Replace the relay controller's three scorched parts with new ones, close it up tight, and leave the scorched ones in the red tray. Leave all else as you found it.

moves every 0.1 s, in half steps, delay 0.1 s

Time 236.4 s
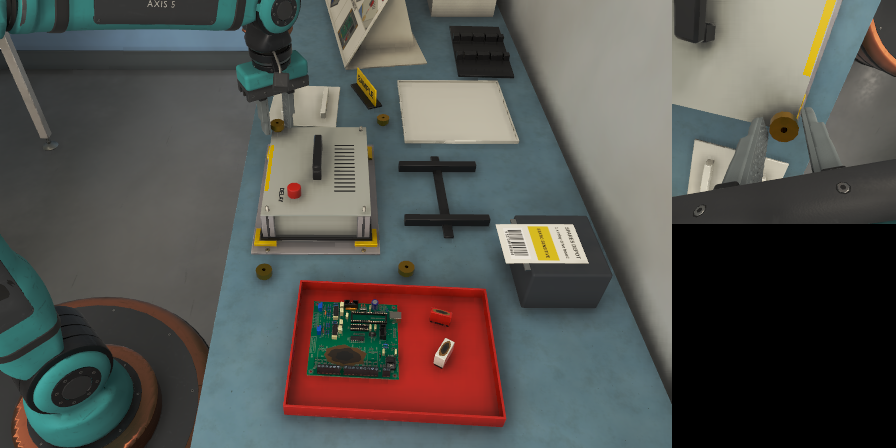C545 R471653465500600500423501436032

R499498497500360500500
R498498499500360500500
R498496499500360500500
R498496499500360500500
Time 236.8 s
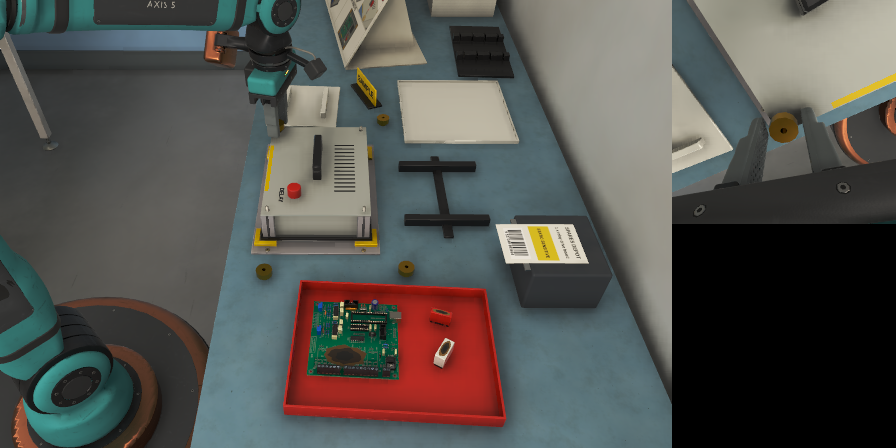C545 R471653465500600501484501401032

R498496499500386500500
R498498499500430500500
hold
hold
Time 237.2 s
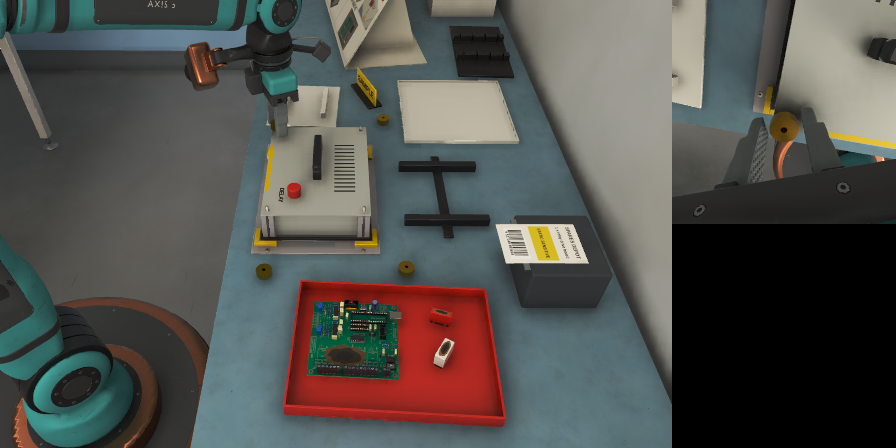C545 R471653465500600501543501410032

hold
R497498497498506499468
R497498497500536500500
R499498497500572500500
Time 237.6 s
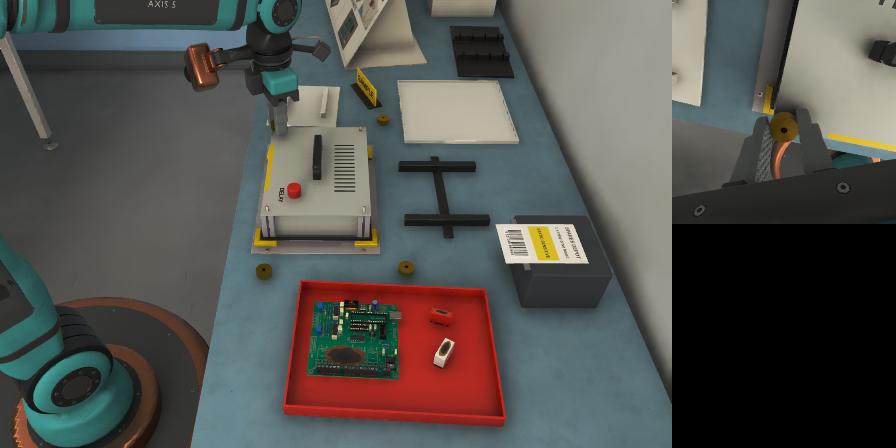C545 R471653465500600501540501408024

R499498497500608500500
R499498497500628500500
R498498499500638500500
R498498499500640500500
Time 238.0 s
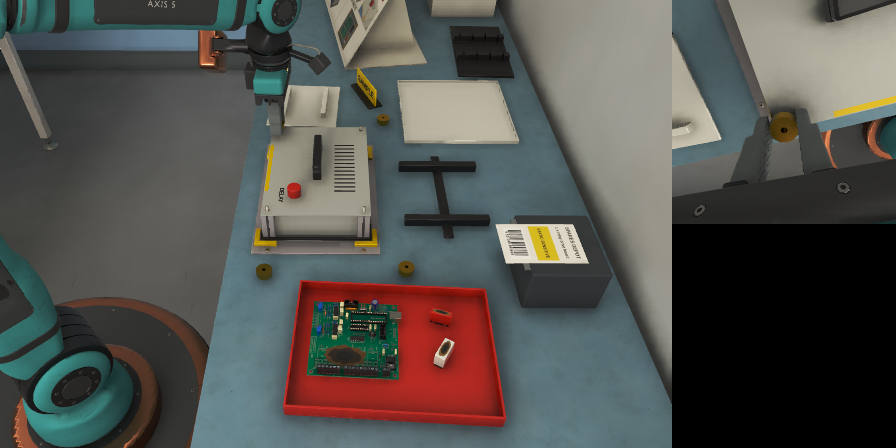C545 R471653465500600501474501403024

R498498499500642500500
R498498499500642500500
R498498499500642500500
R498498499500640500500
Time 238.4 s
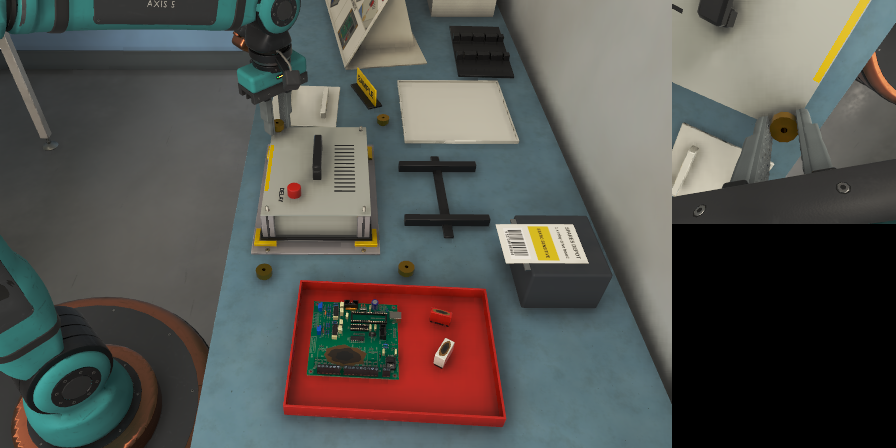C545 R471653465501600500412501452024

R498498499500640500500
R498498499500640500500
R498498499500642500500
R498498499500642500500
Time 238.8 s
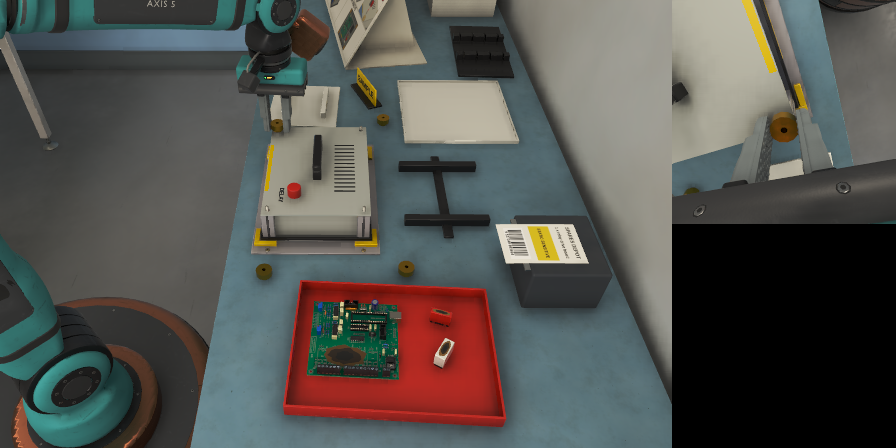C545 R471653465501600500402501521024

R499498497500642500500
R499498497500640500500
R499498497500640500500
R499498497500640500500
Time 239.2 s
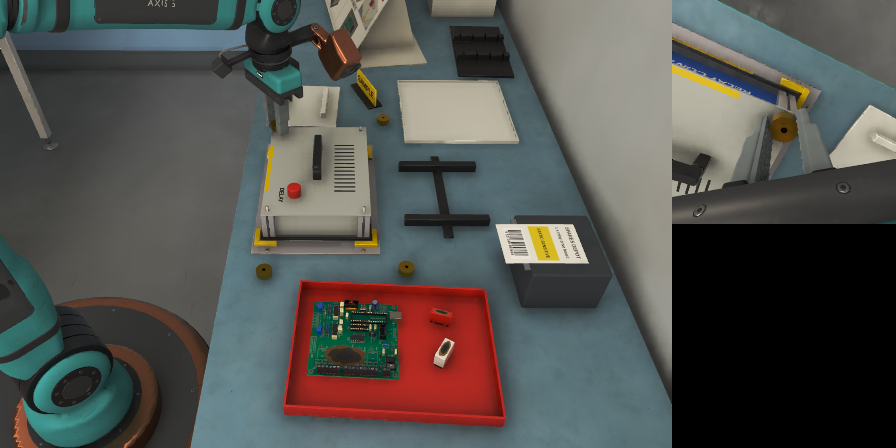C545 R471653465500600499457501590024

R499498497500642500500
R499498497500642500500
R499498497500642500500
R499498497500640500500
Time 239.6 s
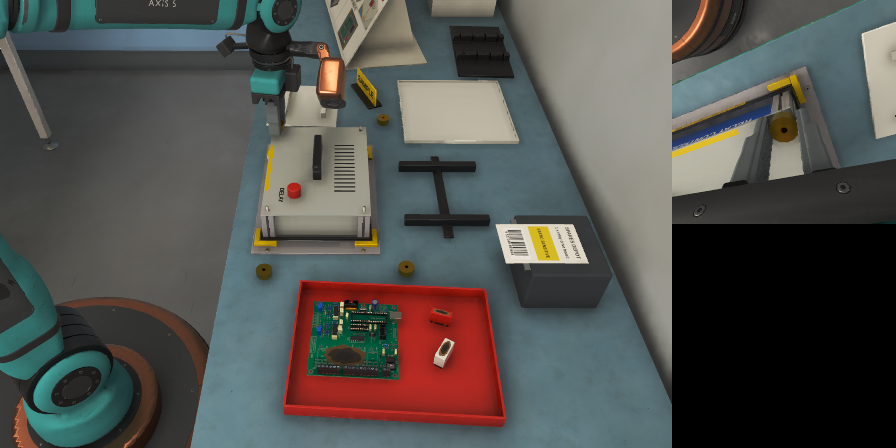C545 R471653465500600499526501596024

R499498497500640500500
R499498497500642500500
R499498497500642500500
R499498497500642500500
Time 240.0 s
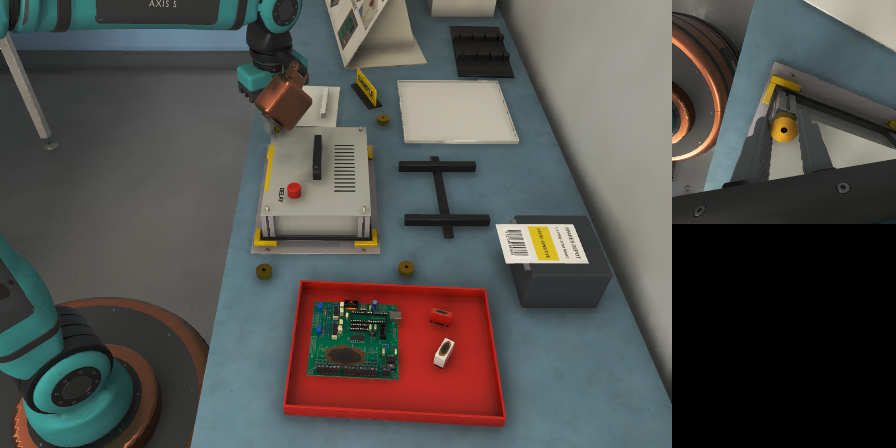C545 R471653465499600500592501538024

R499498497500640500500
R499498497500640500500
R499498497500612500500
R499498497500570500500
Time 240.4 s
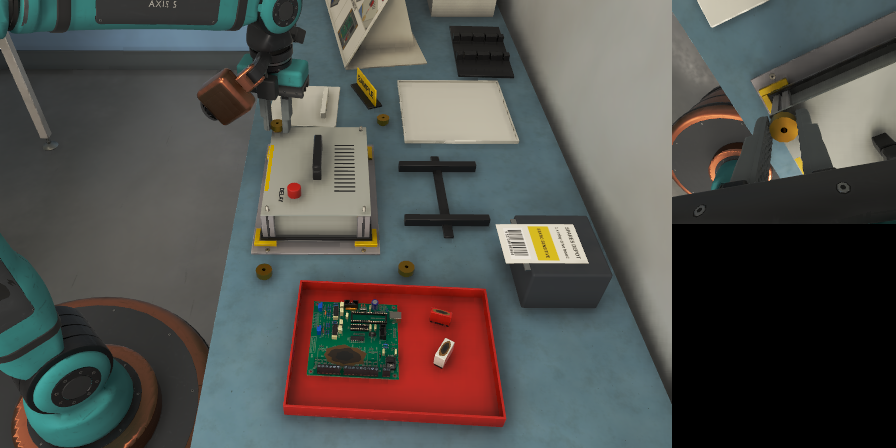C545 R471653465499600500595501469024

hold
hold
hold
R499498497498494499510
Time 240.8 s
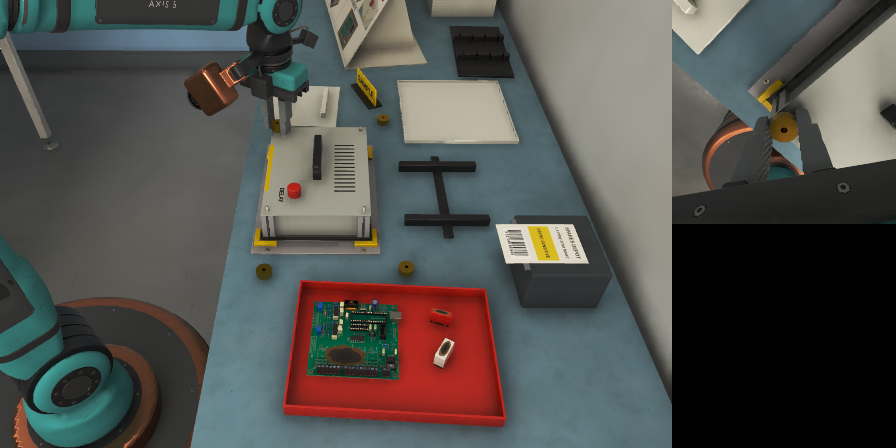C545 R471653465500600500587501450024

R499498497498464499509
R499498497500428500500
R496498499500392500500
R496498499500372500500
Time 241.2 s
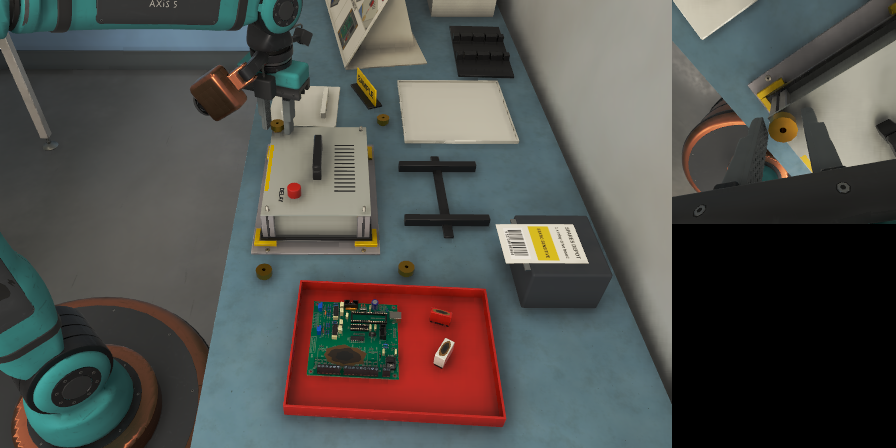C545 R472653465499600500598501480033

R496498499500362500500
R498498499500360500500
R499498497500360500500
R499498497501360498500
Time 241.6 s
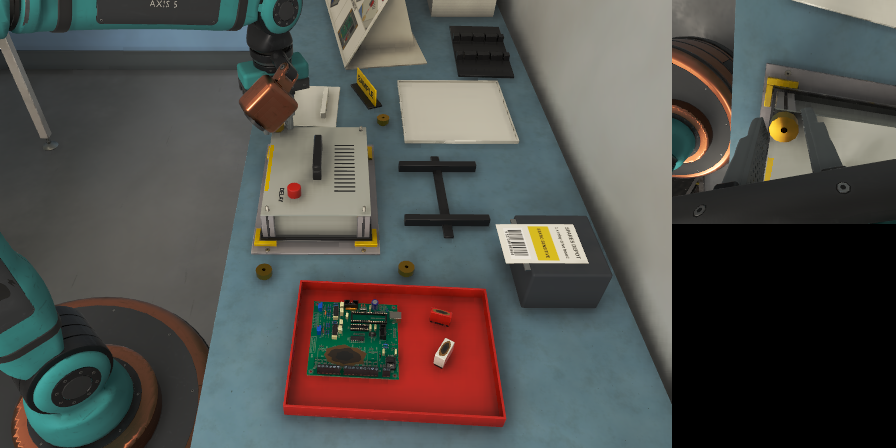C545 R471653465499600499588501547033

R499498497501360498500
R498496499503358499500
R498496499500358500500
R498496499500358500500
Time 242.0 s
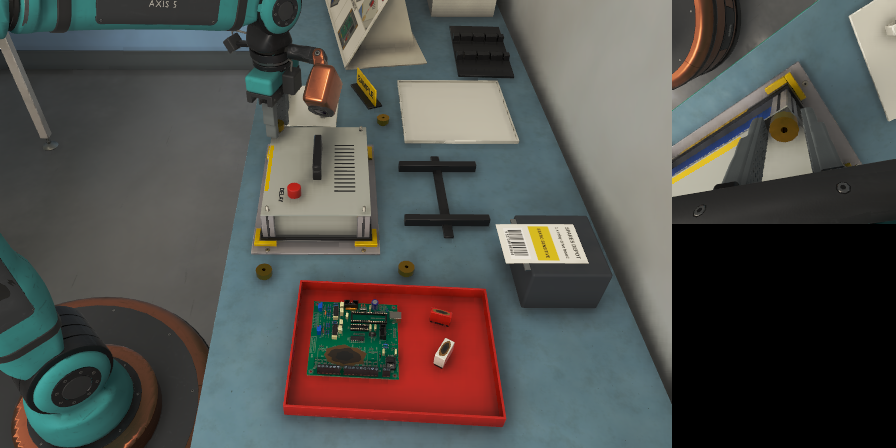C545 R471653465500600500516500599033

R499498497501360498500
R499498497503360499500
R497498497502360501500
R498498499500358500500
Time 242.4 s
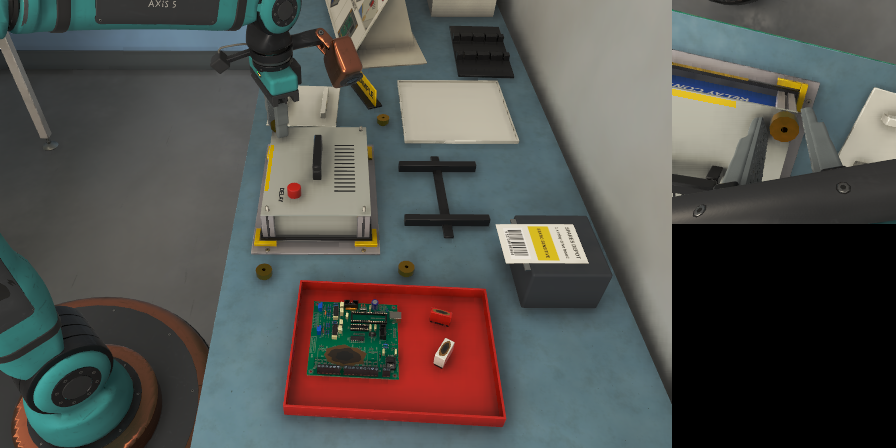C545 R471653465500600500448500586033

R498498499500358500500
R498498499500358500500
R498496499502360501500
R498496499502360501500
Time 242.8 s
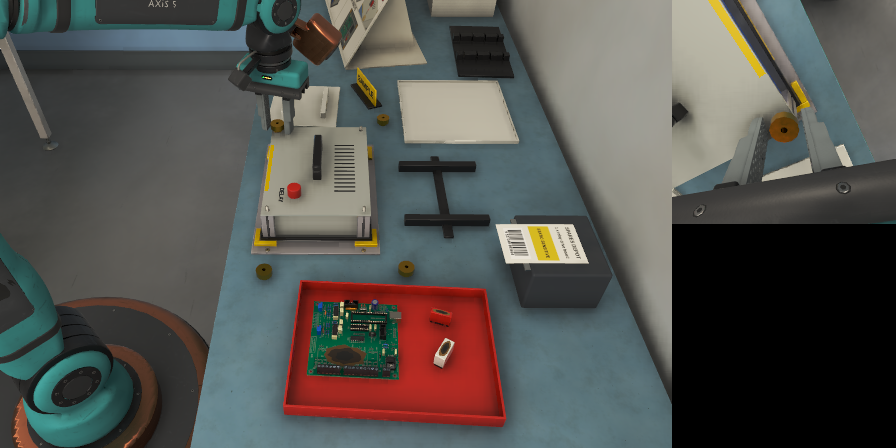C545 R471653465500600499402500521033

R499496497502360501500
R499498497500360500500
R499498497500360500500
R498498499500358500500
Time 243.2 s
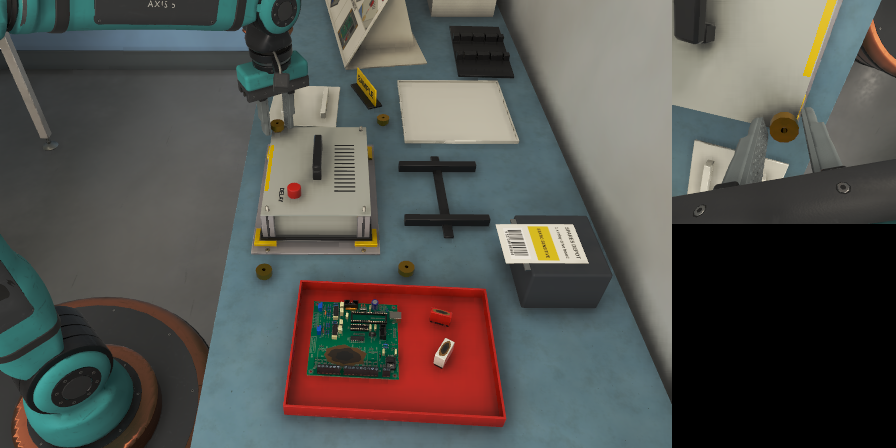C545 R471653465500600500417500444033

R498498499500358500500
R496498499500358500500
R496498499500360500500
R498498499499360502500
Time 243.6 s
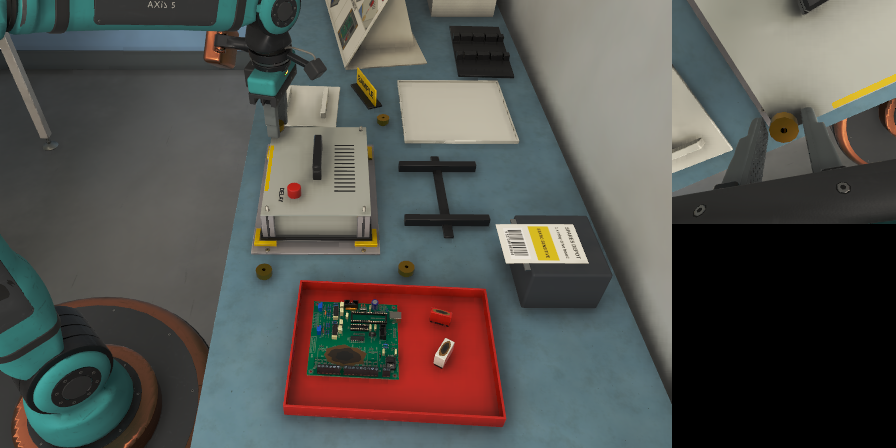C545 R471653465500600501494501400033

R499498497499388502500
R499498497500430500500
hold
hold
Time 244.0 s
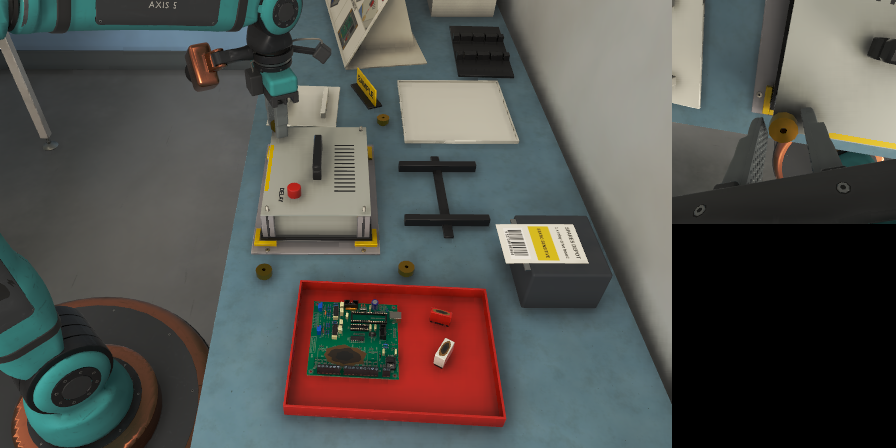C545 R471653465500600501543501410033

R498496499
hold
R498496499500510500468
R498498499500540500500
R498498499500576500500
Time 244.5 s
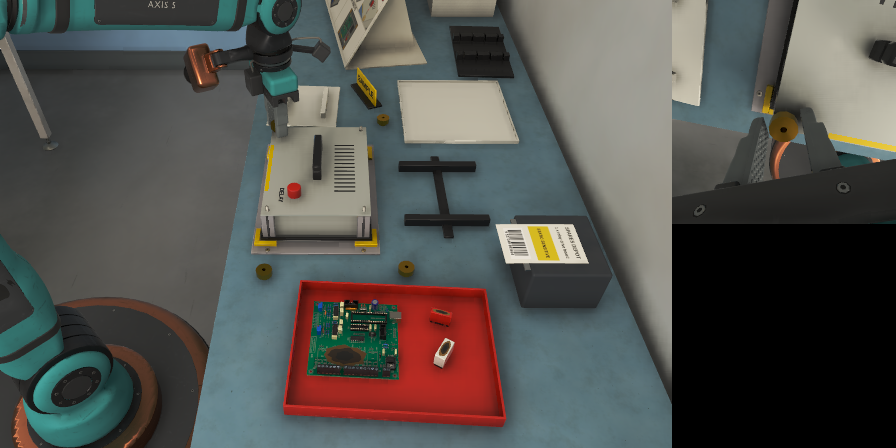C545 R471653465500600500541501409024

R498498499500610500500
R498498499500628500500
R498498499500638500500
R498498499500640500500
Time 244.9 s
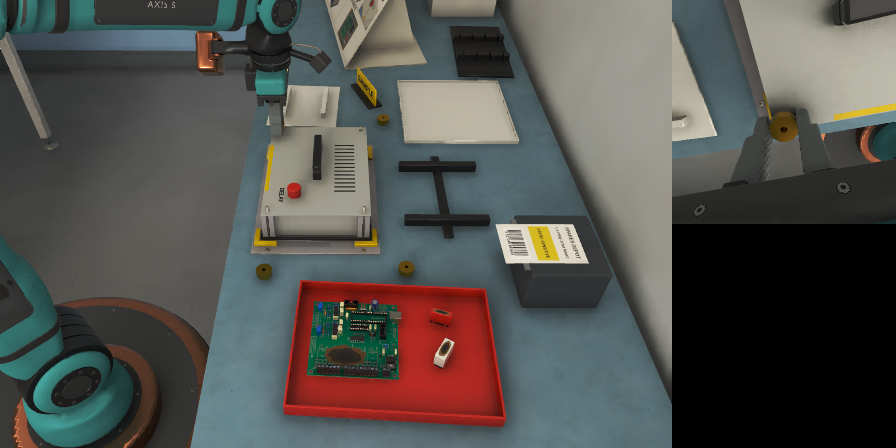C545 R471653465500600501492501400024

R498498499499640502500
R498498499499640502500
R499498497500642500500
R499498497500642500500
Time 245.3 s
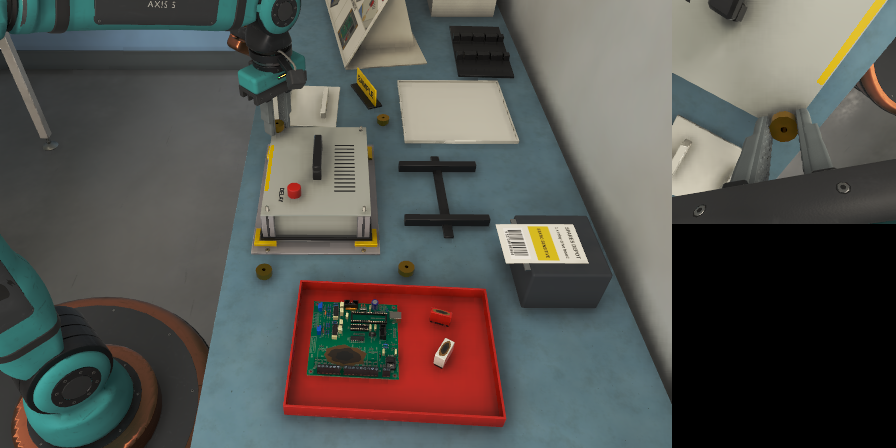C545 R471653465500600500417500445024

R499498497500642500500
R499498497500640500500
R498498499500640500500
R498498499500640500500
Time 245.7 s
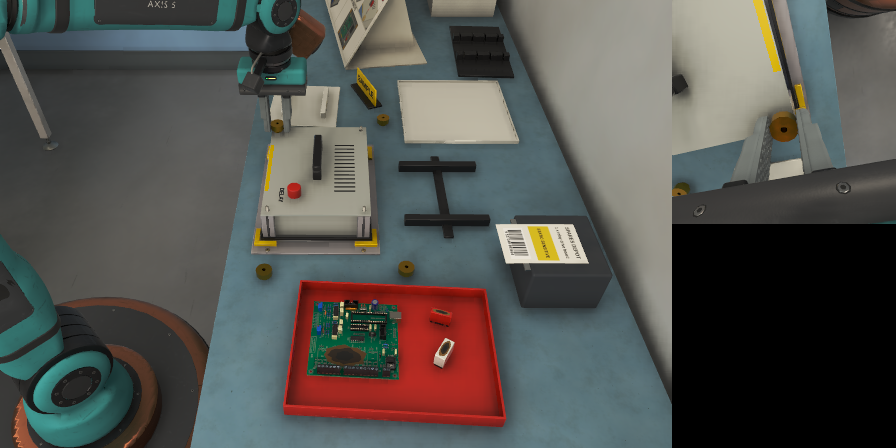C545 R471653465500600500401500513024

R498498499500642500500
R498498499500642500500
R498498499500642500500
R498498499500640500500
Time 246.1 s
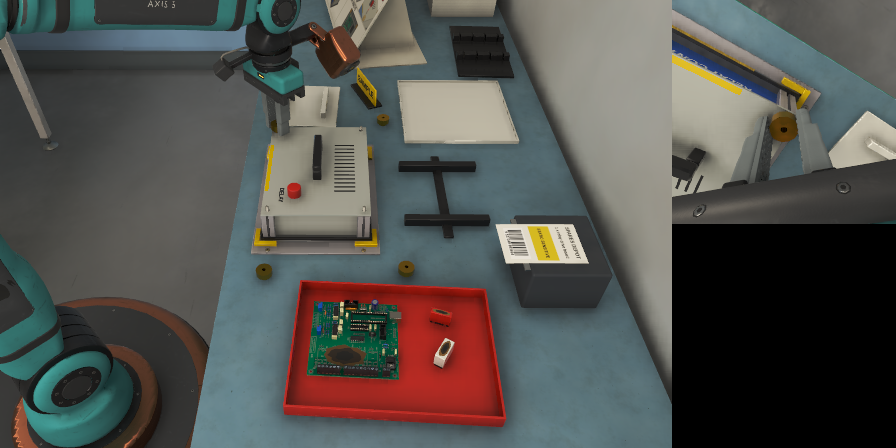C545 R471653465500600500450500587024

R498498499500640500500
R498498499500640500500
R498498499500642500500
R498498499500642500500
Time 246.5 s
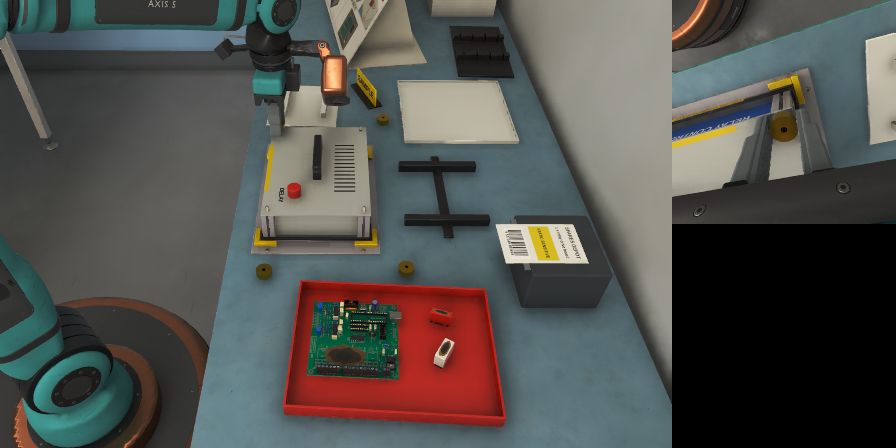C545 R471653465500600500528500596024

R498500499500642500500
R498500499500640500500
R498500499500640500500
R498500499500640500500
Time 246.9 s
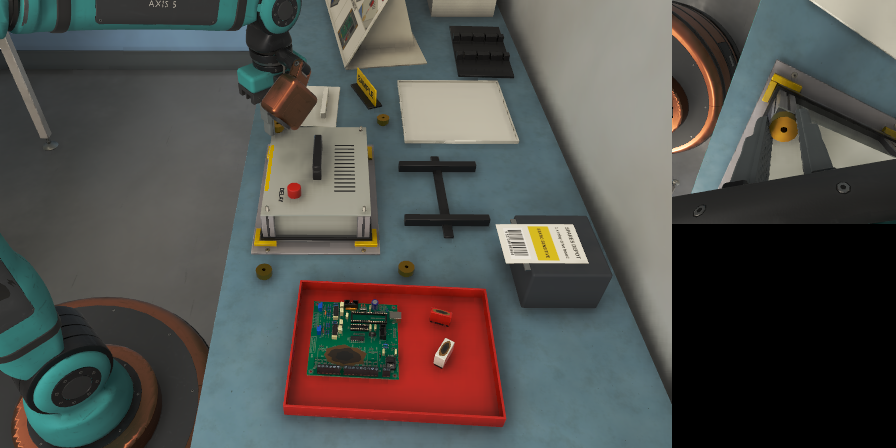C545 R471653465500600500589500546024

R498500499500642500500
R498500499500640500500
R498500499500610500500
R498500499500566500500
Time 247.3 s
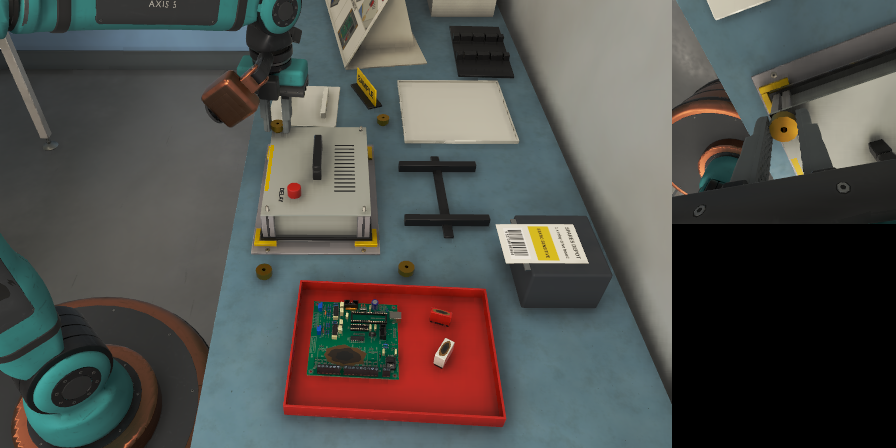C545 R471653465500600500595500467024

hold
hold
hold
R498498499500464500510
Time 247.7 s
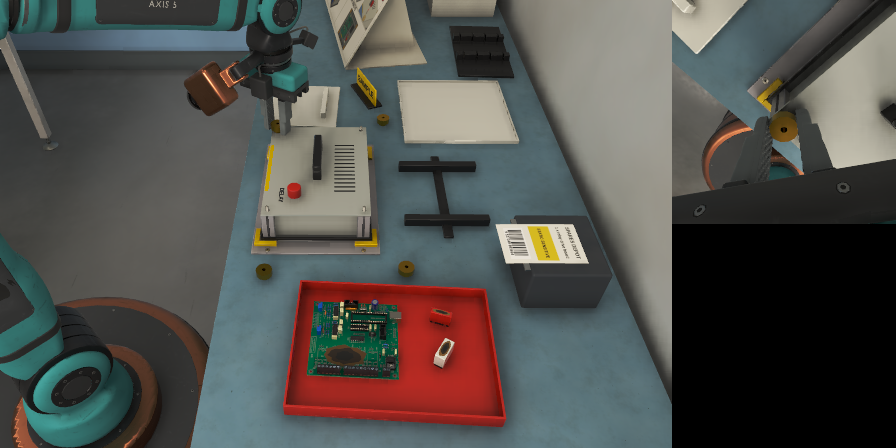C545 R471653465500600500586500450024

R498498499500426500509
R498498499500388500500
R499498497501370498500
R499498497501362498500
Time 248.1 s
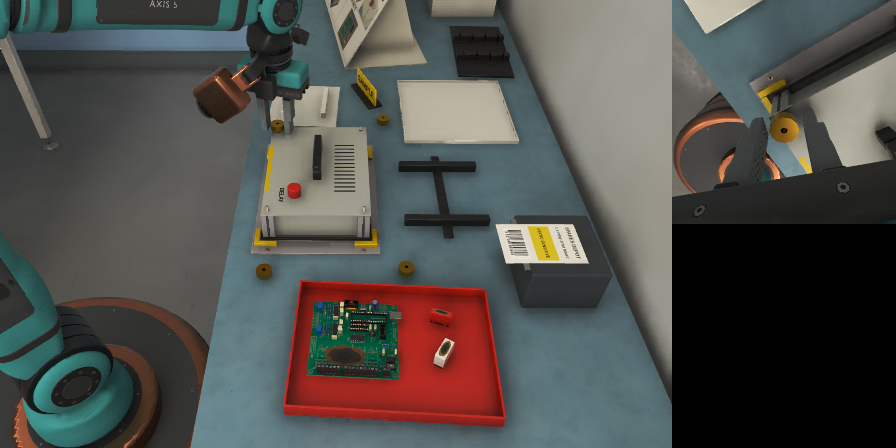C545 R471653465499600500598500479033

R499498497501360498500
R498496499500360500500
R498496499500358500500
R498498499500358500500
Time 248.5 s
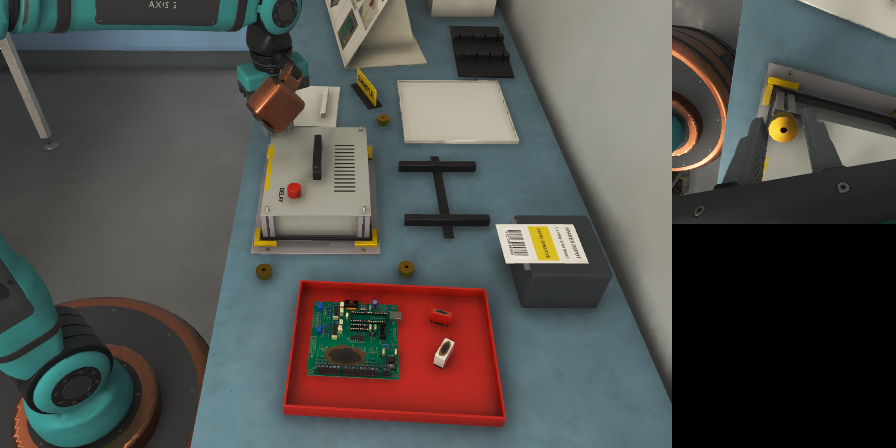C545 R471653465500600500583500556033

R498498499501358498500
R498498499501360498500
R498496499501360498500
R497496497500360500500
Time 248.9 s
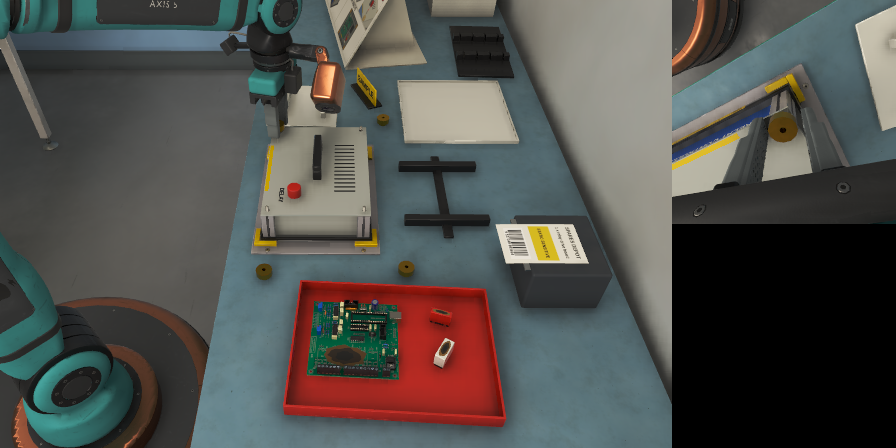C545 R471653465500600500507500600033

R499498497500358500500
R499498497502358501500
R498498499502358501500
R498496499502360501500
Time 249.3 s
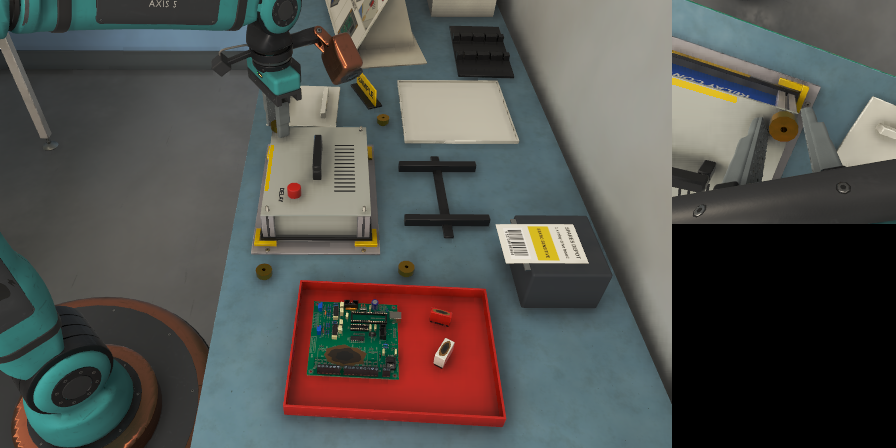C545 R472653465500600500432500573033

R496496499500360500500
R499496497500360500500
R499498497502360501500
R499498497502360501500
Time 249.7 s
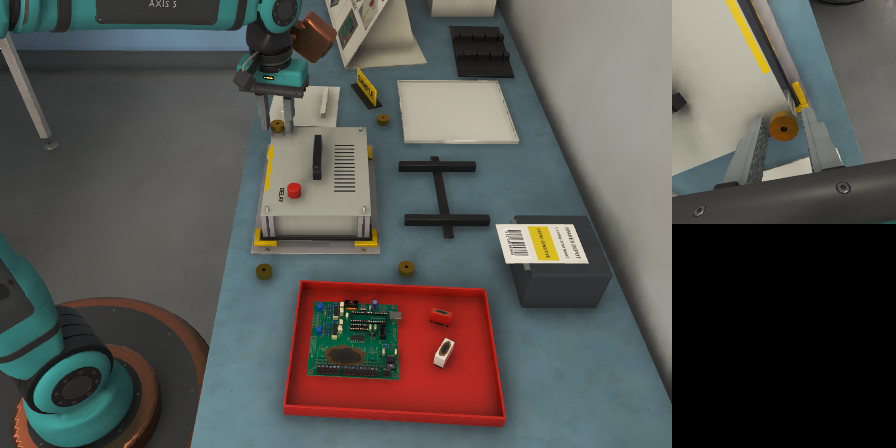C545 R471653465500600499401500511033

R498498499502358501500
R498498499500358500500
R498498499500358500500
R499498497500360500500
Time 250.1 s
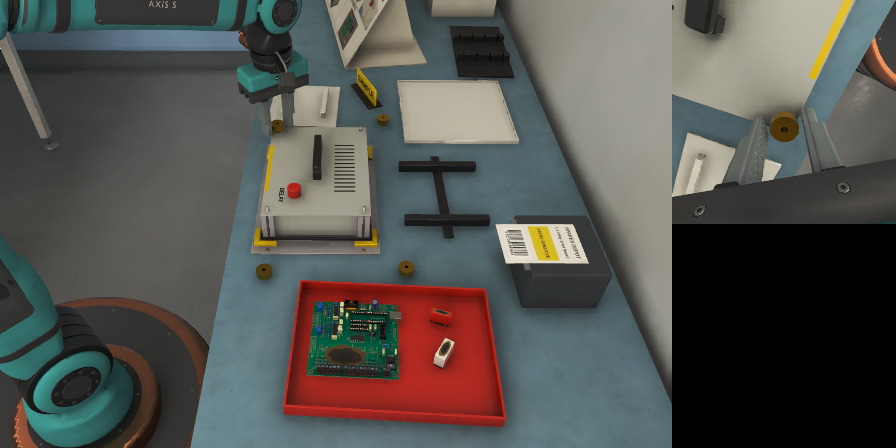C545 R471653465500600500424500436033

R499496497500360500500
R499496497500360500500
R498496499500360500500
R498498499500386500500
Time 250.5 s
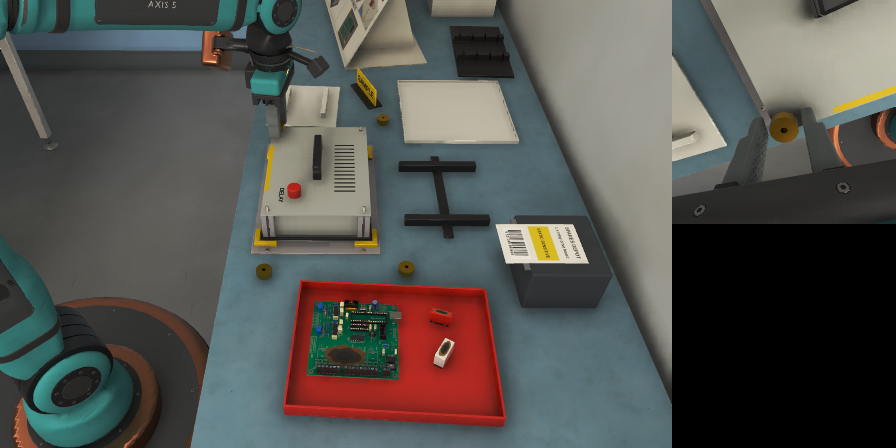C545 R472653465500600500504500400033

R496498499500430500500
hold
hold
hold
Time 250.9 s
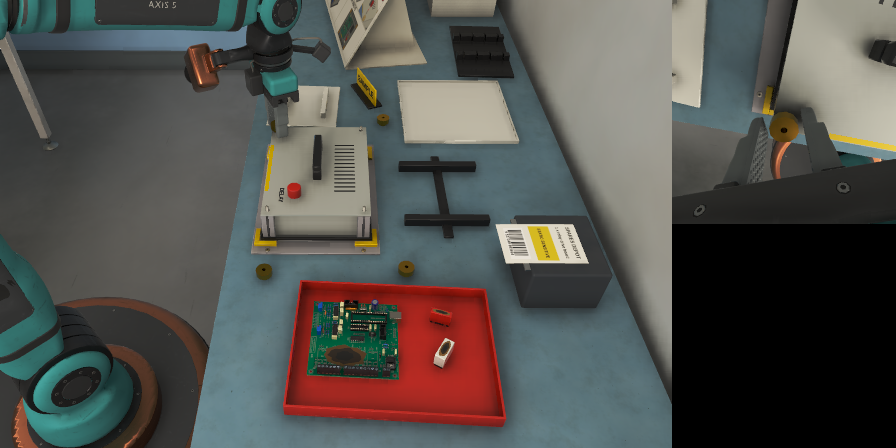C545 R471653465500600500543500410033

R498498499498506499468
R498498499500536500500
R498498499500572500500
R498498499500610500500
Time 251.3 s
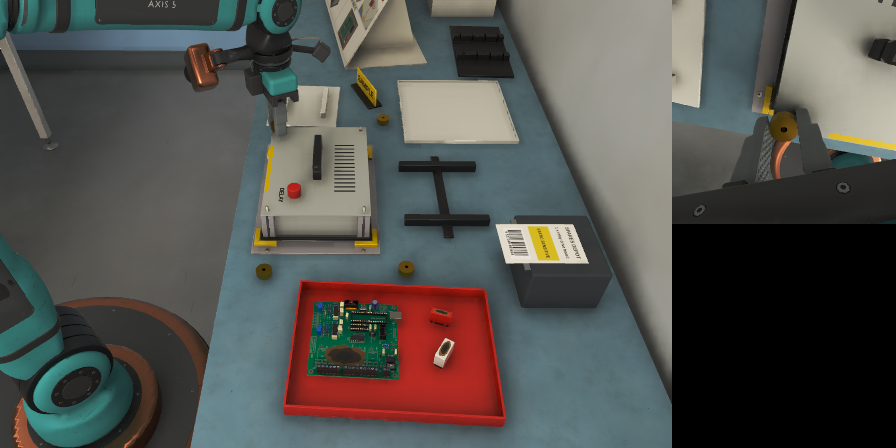C545 R471653465500600500535500406023

R498498499500630500500
R498498499500640500500
R498498499500644500500
R499498497500646500500
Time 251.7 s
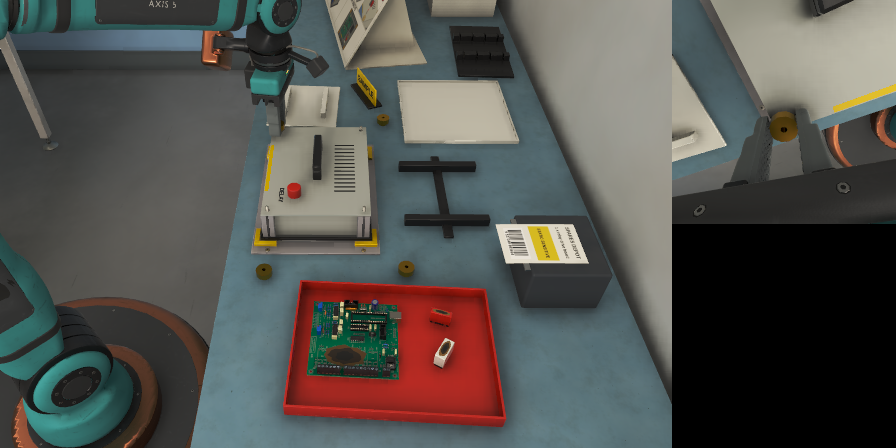C545 R471653465500600500464500407023

R499498497500646500500
R499498497500646500500
R498498499500644500500
R498498499500644500500
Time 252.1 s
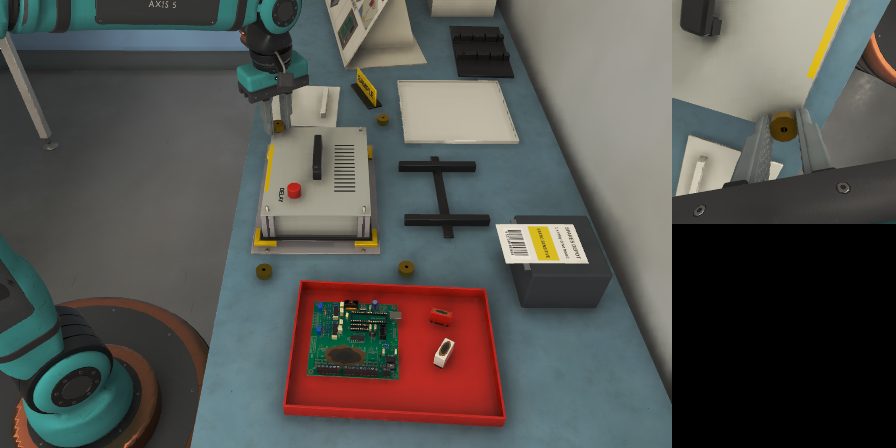C545 R471653465500600500406500465023

R498498499500644500500
R498498499500646500500
R499498497500646500500
R499498497500646500500
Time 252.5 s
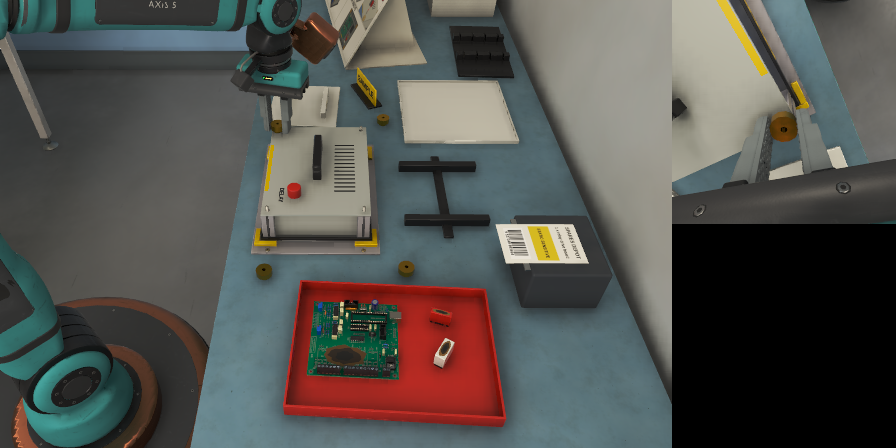C545 R471653465500600500407500536023

R499498497500646500500
R498498499500646500500
R498498499498648499500
R498498499498648499500
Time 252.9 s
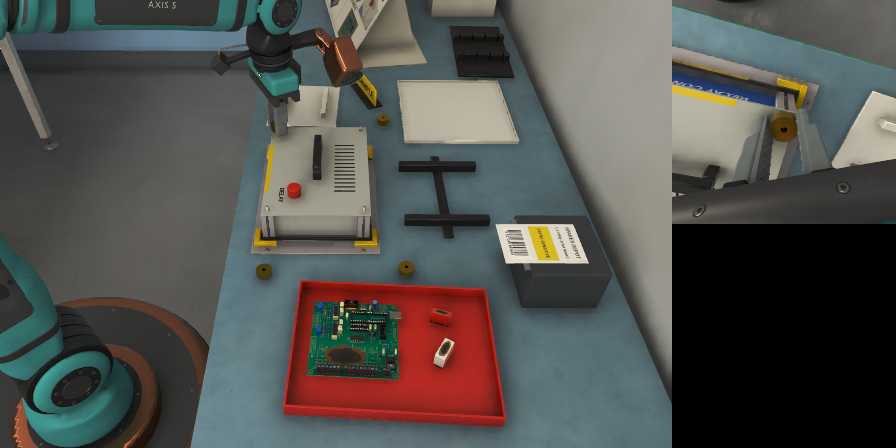C545 R471653465500600500473500596023

R498498499500650500500
R498498499500650500500
R498498499500648500500
R498498499500648500500
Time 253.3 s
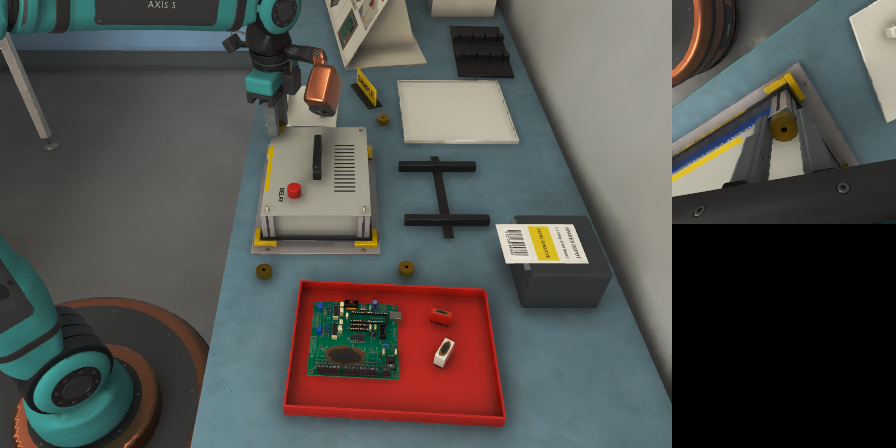C545 R471653465500600500553500585024

R498498499500650500500
R498498499500648500500
R499498497499642502500
R499498497500602500500
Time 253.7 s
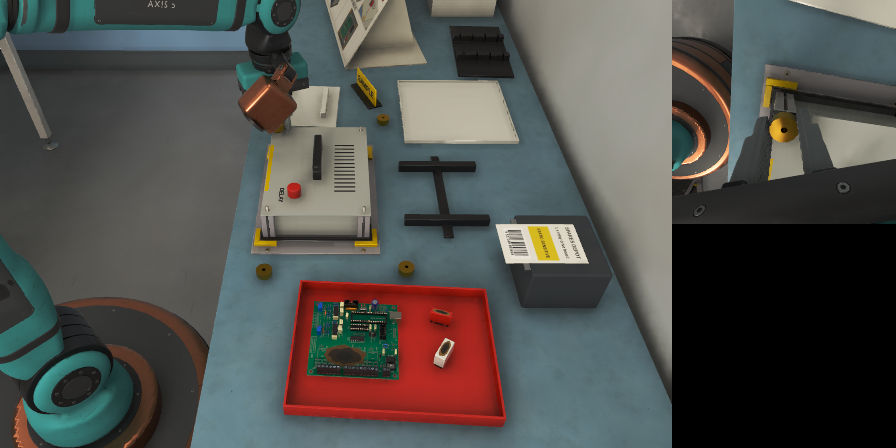C545 R471653465501600500598500517024

R499498497500558500500
hold
hold
hold
